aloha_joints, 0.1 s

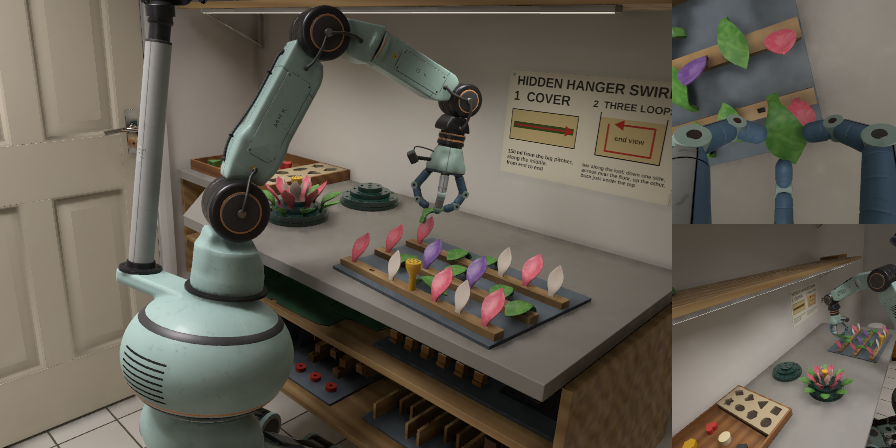R joints 34 14 95 3 72 -63, 351 -246 101, -18 6 -98, 87 47 -13, 39, tips 0 -27 133, 25 14 133, -23 13 132. Torso joints 167. Base. Camera -830 -818 499, 77 55 -32, 59 -81 2
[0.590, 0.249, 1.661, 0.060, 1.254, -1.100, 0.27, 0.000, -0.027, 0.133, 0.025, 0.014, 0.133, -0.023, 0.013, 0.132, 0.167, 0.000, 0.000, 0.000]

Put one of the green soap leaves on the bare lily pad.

[0.470, 0.227, 1.650, 0.041, 1.202, -0.804, 0.17, 0.000, -0.024, 0.131, 0.018, 0.010, 0.129, -0.019, 0.011, 0.130, 0.167, 0.000, 0.000, 0.000]
